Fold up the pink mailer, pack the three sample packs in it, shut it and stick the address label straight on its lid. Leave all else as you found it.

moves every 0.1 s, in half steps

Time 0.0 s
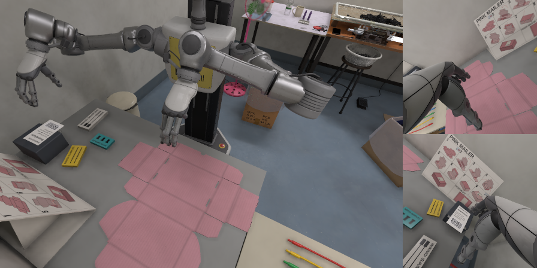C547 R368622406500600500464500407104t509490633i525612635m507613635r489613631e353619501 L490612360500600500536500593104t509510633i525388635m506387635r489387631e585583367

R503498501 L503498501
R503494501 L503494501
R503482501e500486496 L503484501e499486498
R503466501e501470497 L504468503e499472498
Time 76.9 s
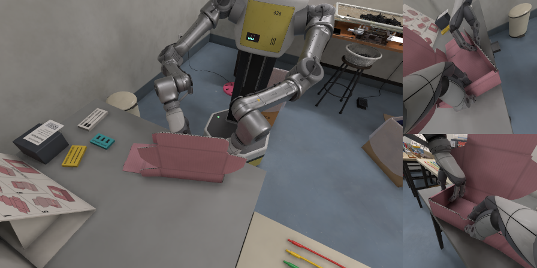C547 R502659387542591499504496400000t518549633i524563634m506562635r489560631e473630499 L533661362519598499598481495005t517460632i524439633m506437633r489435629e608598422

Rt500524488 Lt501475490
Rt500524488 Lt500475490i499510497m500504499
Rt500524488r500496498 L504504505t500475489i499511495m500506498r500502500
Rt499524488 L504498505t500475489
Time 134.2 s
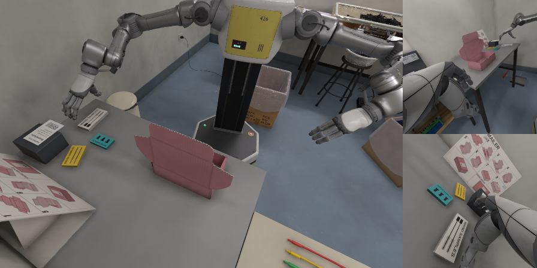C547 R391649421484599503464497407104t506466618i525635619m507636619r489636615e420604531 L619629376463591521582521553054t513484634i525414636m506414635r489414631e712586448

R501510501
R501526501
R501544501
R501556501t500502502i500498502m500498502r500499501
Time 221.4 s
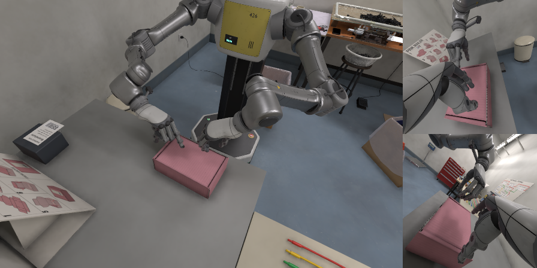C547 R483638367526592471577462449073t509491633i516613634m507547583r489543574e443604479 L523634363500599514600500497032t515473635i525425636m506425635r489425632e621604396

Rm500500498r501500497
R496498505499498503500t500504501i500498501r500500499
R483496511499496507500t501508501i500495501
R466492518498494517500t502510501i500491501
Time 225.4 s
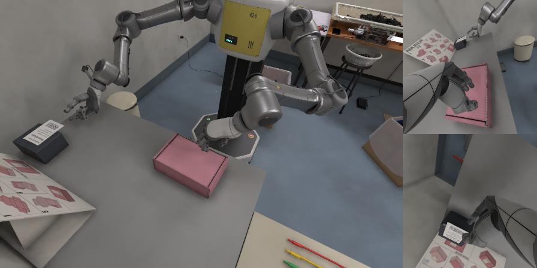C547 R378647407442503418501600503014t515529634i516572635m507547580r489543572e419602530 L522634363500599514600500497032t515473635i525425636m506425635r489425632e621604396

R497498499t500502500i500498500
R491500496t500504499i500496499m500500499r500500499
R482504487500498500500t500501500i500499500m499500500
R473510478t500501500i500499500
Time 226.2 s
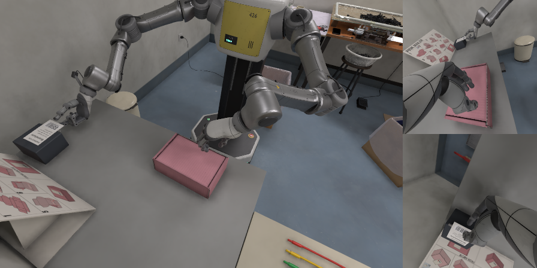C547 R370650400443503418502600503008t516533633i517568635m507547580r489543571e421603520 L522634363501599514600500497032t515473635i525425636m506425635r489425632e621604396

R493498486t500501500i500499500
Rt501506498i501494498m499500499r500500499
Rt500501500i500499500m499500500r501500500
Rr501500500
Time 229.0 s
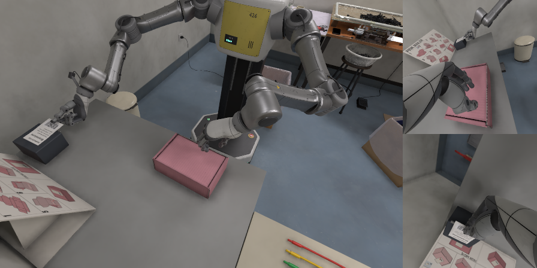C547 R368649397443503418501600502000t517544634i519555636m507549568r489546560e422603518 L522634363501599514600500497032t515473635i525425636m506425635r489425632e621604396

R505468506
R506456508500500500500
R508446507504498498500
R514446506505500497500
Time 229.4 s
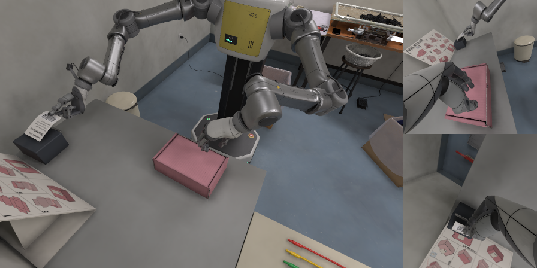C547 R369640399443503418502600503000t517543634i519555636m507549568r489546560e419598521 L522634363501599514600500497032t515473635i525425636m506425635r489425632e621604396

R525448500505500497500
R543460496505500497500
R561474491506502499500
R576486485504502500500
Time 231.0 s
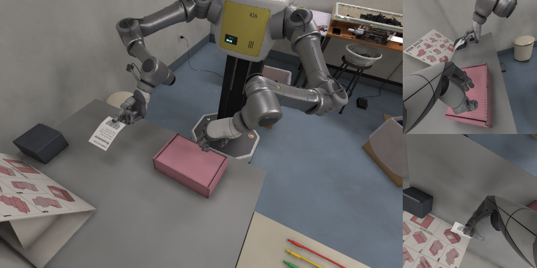C547 R437632384440513421506599512000t517543634i519555636m507549568r489546560e429599496 L523634363501599514600500497032t515473635i525425636m506425635r489425632e621604396

R588498483
R588496483502502499500
R589496480502502499500 L500498500
R589498480501502497500 L495496491496502497500
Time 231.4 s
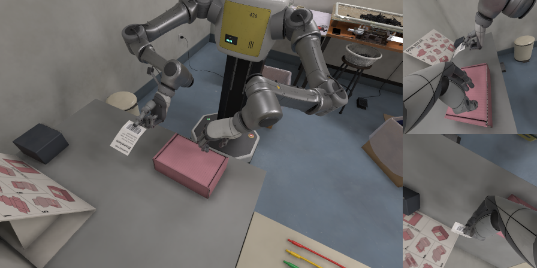C547 R457632379439515422507599513000t517543634i519555636m507549568r489546560e438600484 L522634363501599514600500497032t515473635i525425636m506425635r489425632e621604396

R587498481501502497500 L488494477495502494500
R586498484504502498500 L476490454490504489500
R588496483 L467488436486506487500
R587498481502502499500 L462486427485506485500
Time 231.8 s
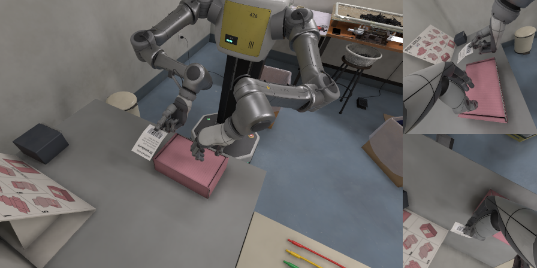C547 R476632375438517423508598515000t517543634i519555636m507549568r489546560e449602472 L517632350509599507599491494032t515473635i525425636m506425635r489425632e609597394

R587498481502502499500 L464486431484506483500
R588496483502502499500 L473486449486506487500
R586496484502502499500 L483490468489504492500
R588496483502502499500 L495494487
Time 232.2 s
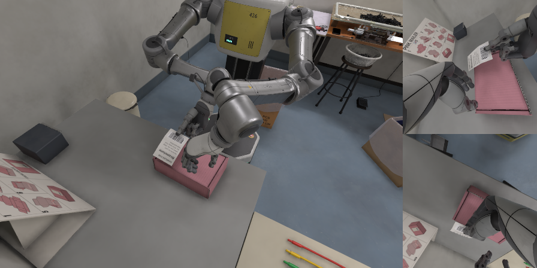C547 R495632370437519425509598516000t517543634i519555636m507549568r489546560e464602462 L512630340517598499598483491032t515473635i525425636m506425635r489425632e591587395

R586498484504502498500 L499496498
R572506487506500495500
R550514492508500494500
R523518497510500493500
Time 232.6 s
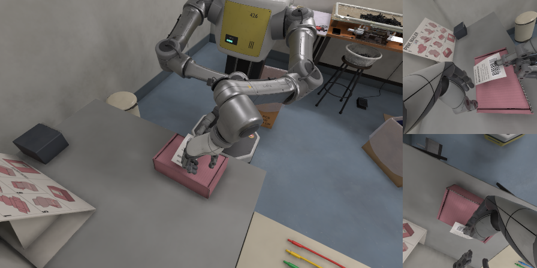C547 R509635367437525427513597522000t517543634i519555636m507549568r489546560e477602455 L512630339517598499598483491032t515473635i525425636m506425635r489425632e590587396

R505516502508498494500
R499510503505498497500
R499500503502500499500
hold
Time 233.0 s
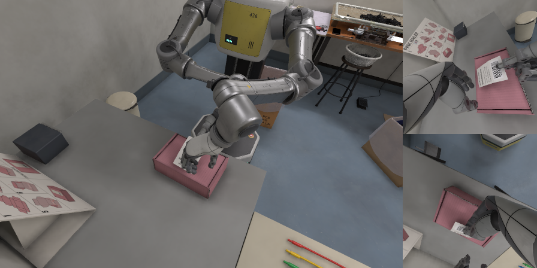C547 R509637367437528427514596525000t517543634i519555636m507549568r489546560e479602455 L512630339517598498598483491032t515473635i525425636m506425635r489425632e590587396

R499498503
hold
hold
R497498504
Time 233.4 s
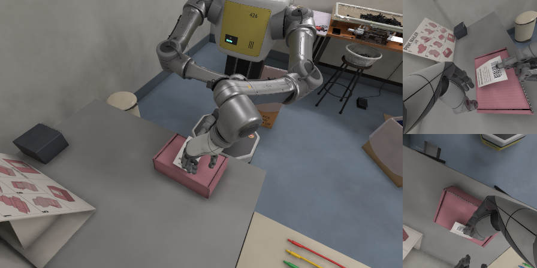C547 R509637367437528427515596525000t517543634i519555636m507549568r489546560e479603455 L512630339517598498598483491032t515473635i525425636m506425635r489425632e590587396

R496498505 L499496507
hold
R497498504
hold
hold
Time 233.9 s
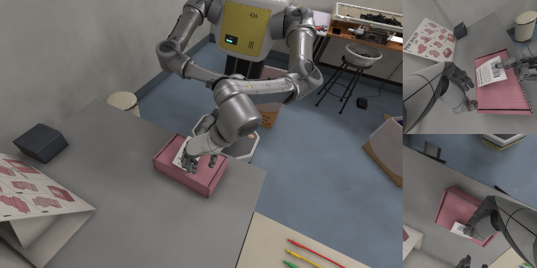C547 R508637367437528427515596525000t517543634i519555636m507549568r489546560e478603455 L512630339517598498598483491032t515473635i525425636m506425635r489425632e590587396

R499502503 L497500511
R499506503 L492504520
R500510504 L487508532
R500516504 L483512541
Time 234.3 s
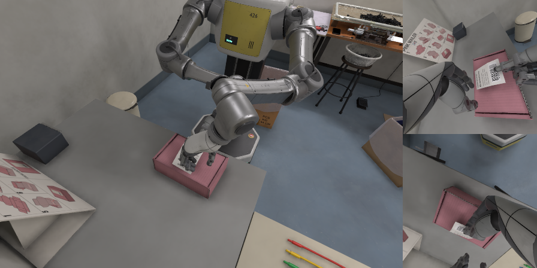C547 R508638368437528427515596525000t517543634i519555636m507549568r489546560e478603455 L510632343517598498598483491032t515473635i525425636m506425635r489425632e592589395

R500520504 L479512545
R500518504 L480514544
R500512504 L484518538
R500506504 L487526527
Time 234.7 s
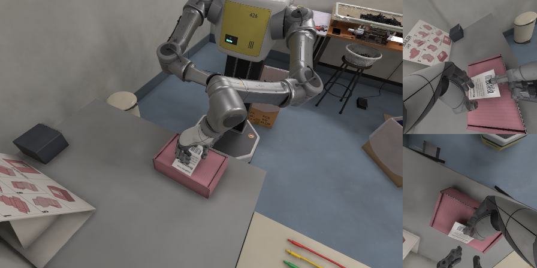C547 R508642368437528427515596525000t517543634i519555636m507549568r489546560e478606456 L506635351517598498598482491032t515473635i525425636m506425635r489425632e594594396

R499502503 L493536517
L497540508
L499538503
L501534502
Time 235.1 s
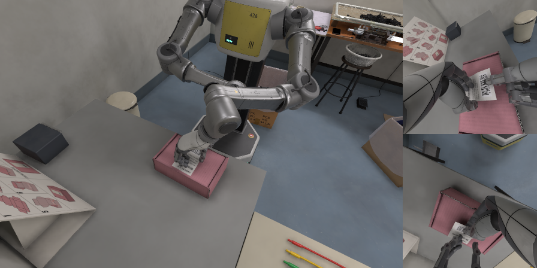C547 R508643368437528427515596525000t517543634i519555636m507549568r489546560e478606456 L505643353517598499598482491032t515473635i525425636m506425635r489425632e593599397

L500532504e493510504
R499498503 L501532506
L504534503
L505534502i501495501
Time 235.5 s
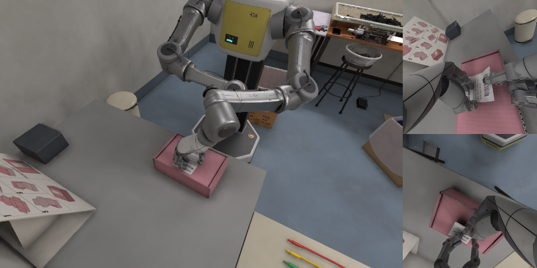C547 R509643368437529427515596525000t517543635i519556636m507549568r489546560e479606456 L504647353515599498598485491029t515473635i524431634m506425635r489425632e593600397

R497498499500498500500 L508534503i502493502
L510532502i502491503
Li502489504m500498502
Li502488504m500497502
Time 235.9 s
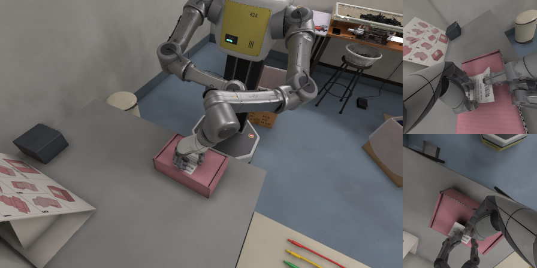C547 R508643368438529427515596525000t517543635i519557636m507549568r489546560e478606456 L504647353515599498599485491028t515473635i524432633m506427634r489425632e593600398

R500500500500500500500 Li502486504
Li502485504m500497502
Li502484504m500497503
Li502483504m500497503
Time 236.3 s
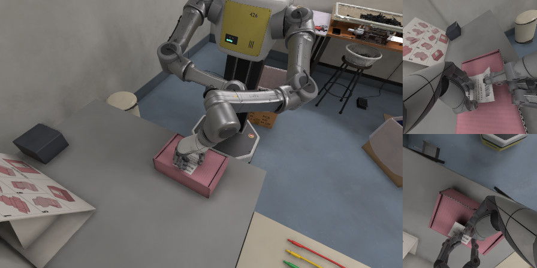C547 R509644368438529427515595526000t517543635i519557636m507549568r489546560e478606456 L504647353514599498599485491029t515473635i524431634m507426634r489425632e593600397

Rt502508497i501489496 Li503482504m500497503
Rt501503499i500495499 Li503481504
Rt500499500i500501500 Li503480503m500497502
Li503479503
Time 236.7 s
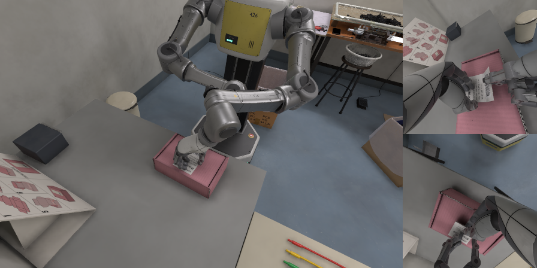C547 R508643368438529427515596526000t517542634i518559637m507549568r489546560e478606456 L504647353514599498599486491029t515473635i525430635m507425635r489425632e593600397

Rt500499500 Li503478503
Rt500499500i501498499 Li502477503m500497503
Rt499497500i500499499
Rt499494500i499504498m500500502r500499502 Li502476502
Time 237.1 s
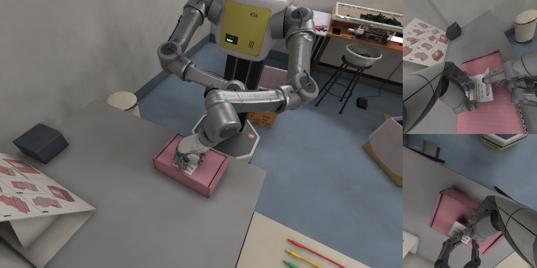C547 R509643368438529427515596525000t517541635i518563637m507549568r489546560e478606456 L505647353514599498599486491030t515473635i525429635m507424635r489425632e594600397

Rt499493500i499506498m500498504r500499505 Li502475502
Rt499495500i498505498m500498508r500497507
Rt500498500i499503498m500499504r500498507 Li502474501
Ri498500499m500500503r500499506 Li502473501
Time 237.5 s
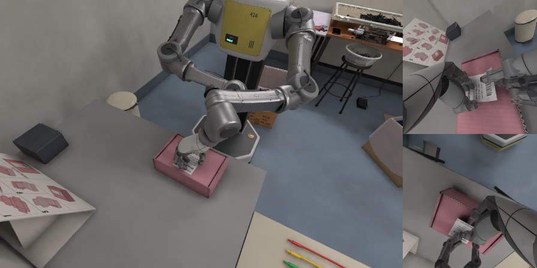C547 R509643368438529427515596525007t516534635i517569635m507547574r489543567e478606456 L505647353514599498599486491031t515473635i525429635m507424635r489425632e594600397

Rm500500502
Ri499498500 Li502474501m499498502
Ri499497500m500500502
Rm500500502r500500501 Li503475501
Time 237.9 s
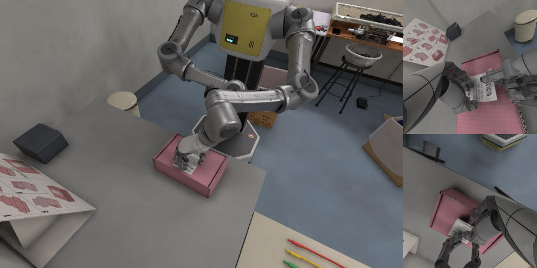C547 R509643368438529427515596525007t516535634i516569635m507547576r489544571e478606456 L505647353514599498599486491032t515473635i525425635m506424635r489425632e594601397

Ri499497500m500500502 Lm500499502
R499500503i499497500m500500502
R501498506m500500502
R503498510m500500502
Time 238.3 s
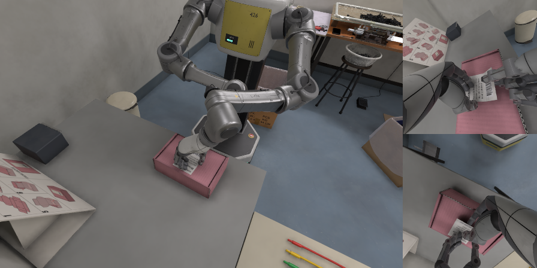C547 R509643369438529427515596525007t516535634i516569636m507546578r489544572e478606456 L505647353514599498599486491033t515473635i525424635m506425635r489425632e594600397

R507498512i500495499m500501502 Li502477502
R508498516
R510498519i500491498
R513498525i501489497 Li502477502
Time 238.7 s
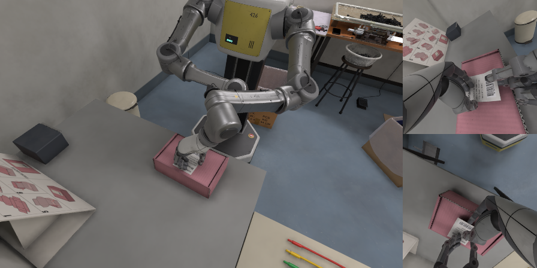C547 R510643371438529427515596525009t516535634i516573637m507547580r489544572e478607457 L505647353514599498599486491032t515473635i525425635m506426635r489425632e594600397

R518496529e496494500
R522494538500500500500t500497500i501491497e493478495
R530494548i501492497e491476496 Li500480501m500496501
R529494546i501492497e495488498 Lm500496501
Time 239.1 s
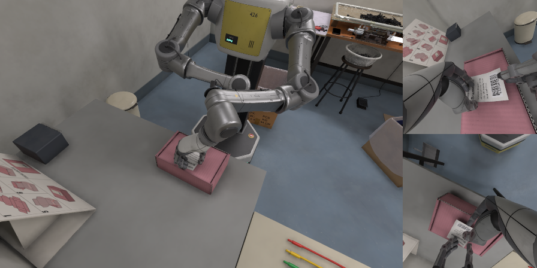C547 R515642378438528426514596524007t516533634i517564635m507547580r489544572e476604457 L505646353514599498599486491034t515473635i526421636m506425636r489425632e594600397

R515500528i499504501e499496498 Li500483501
R504504512i499506501 Li500485501
Li500486501
Li500487501m501498500
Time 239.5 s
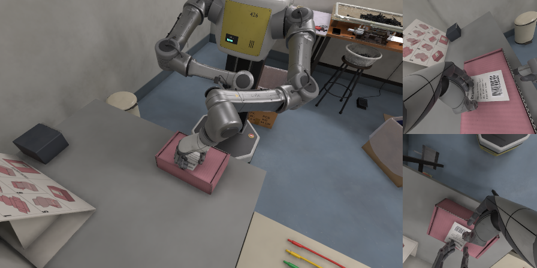C547 R517642383438528427514596525010t515532634i516568635m507547580r489544572e475603457 L505646354513599498599487491034t515473635i526420636m506425636r489425632e594601397

hold
Li499488502
Li499488502
Li499489502
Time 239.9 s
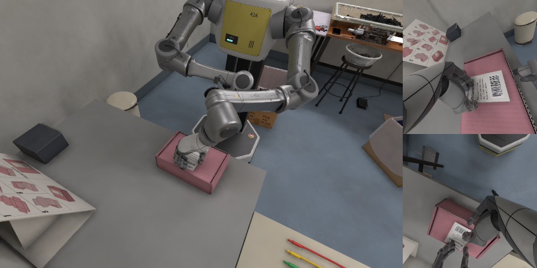C547 R517642383438528427514596525010t515532634i516569635m507547580r489544572e475603456 L504647354513599499599487490034t515473635i525422636m507425636r489425632e594601397

R499504494 Li499489502
Li499490502m500498500
hold
Li500490502
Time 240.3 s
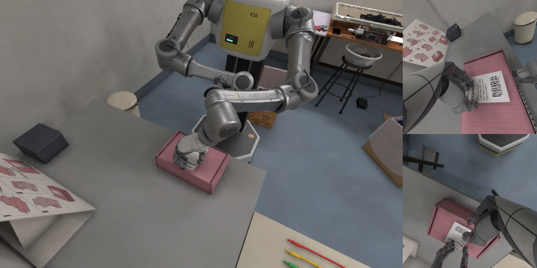C547 R517642382438528427514596525010t515532634i516569635m507547580r489544572e476603456 L504647354513599499599487490034t515473635i525423636m507424635r489425632e593601397

Li500490502
R497502499t500499500i500502501 Li500491502m499500501
R489500508t499495500i500505501 L510528497
R474496520t499492500i500508500 L510518497m499501500
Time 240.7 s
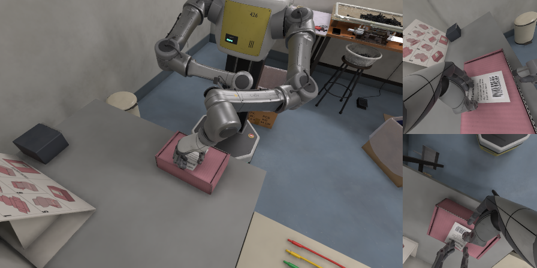C547 R516642383438528427514596525012t515531634i516571636m507547580r489544572e475603457 L504646354514599499599486490034t515473635i525423636m506423636r489425632e594601397

R452492537t499491500i500509500 L510504502i500492501
R433488553 L510490511i499494500m500501499
R424484562i500504500e417482544 L516486530i499497500
R421480569e414466547 L523484549498498496500i500503500m501501500
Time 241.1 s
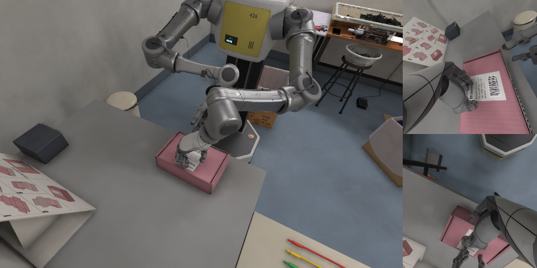C547 R505641391439529426515596525025t514522634i516579636m507547580r489544572e460602464 L506645355516599499598484491037t515473635i525416637m506424635r489425632e598601397

R421480569t500499500e419466552 L527486556499498498500i500508499
R422484566e423482561 L527492556i500508498
R423486563 L521502541502498499500
R423486561 L515512528502498499500
